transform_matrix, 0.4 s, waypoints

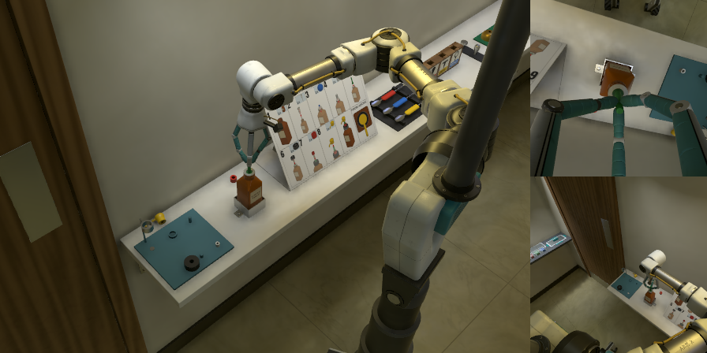R 566 -114 197, 4 5 -100, 41 91 6, 4, tips 0 -7 198, 7 5 199, -8 5 198. Base. Camera -192 815 1410, 41 -55 -73, -79 -61 1
matrix: -0.909 0.414 0.036 0.566 0.416 0.908 0.047 -0.114 -0.013 0.058 -0.998 0.197; gripper: 0.004; thumb: 0.000 -0.007 0.198; index: 0.007 0.005 0.199; middle: -0.008 0.005 0.198
base: 0.000 0.000 0.000

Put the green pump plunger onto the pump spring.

matrix: -0.909 0.415 0.035 0.566 0.416 0.908 0.047 -0.114 -0.013 0.057 -0.998 0.196; gripper: 0.000; thumb: 0.000 -0.006 0.198; index: 0.006 0.004 0.199; middle: -0.007 0.004 0.198
